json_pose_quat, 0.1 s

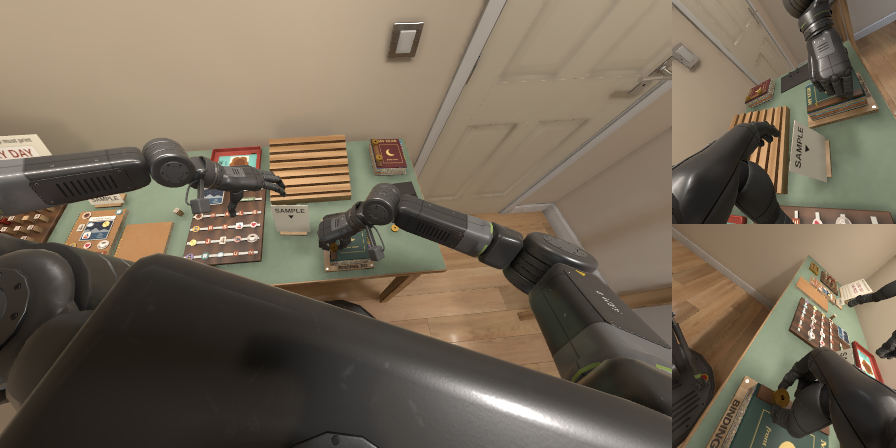R 281 97 77, 0 -1 -100, -31 95 0, 9, tips 14 30 124, 16 63 126, 7 43 69, -10 40 61, -20 39 55. L 308 313 165, 0 -1 -100, -72 69 -1, 96, tips 15 23 116, 22 -117 117, 4 -117 119, -13 -118 115, -28 -113 96. Base. Head 17 62. Camera 52 21 669, 45 14 -88, 29 -96 0
{"right": {"position": [0.281, 0.097, 0.077], "rotation": [0.003, 0.160, -0.987, 0.003], "gripper": 0.009, "thumb": [0.014, 0.030, 0.124], "index": [0.016, 0.063, 0.126], "middle": [0.007, 0.043, 0.069], "ring": [-0.010, 0.040, 0.061], "little": [-0.020, 0.039, 0.055]}, "left": {"position": [0.308, 0.313, 0.165], "rotation": [0.001, 0.393, -0.920, 0.004], "gripper": 0.096, "thumb": [0.015, 0.023, 0.116], "index": [0.022, -0.117, 0.117], "middle": [0.004, -0.117, 0.119], "ring": [-0.013, -0.118, 0.115], "little": [-0.028, -0.113, 0.096]}, "base": [0.000, 0.000, 0.000], "head": [0.295, 1.081]}

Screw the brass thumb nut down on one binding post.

{"right": {"position": [0.280, 0.097, 0.078], "rotation": [-0.001, -0.064, -0.998, 0.003], "gripper": 0.000, "thumb": [0.016, 0.040, 0.121], "index": [0.017, 0.052, 0.122], "middle": [0.007, 0.043, 0.067], "ring": [-0.010, 0.040, 0.060], "little": [-0.020, 0.039, 0.054]}, "left": {"position": [0.308, 0.314, 0.165], "index": [0.021, -0.117, 0.117], "middle": [0.004, -0.118, 0.118], "little": [-0.028, -0.114, 0.095]}}
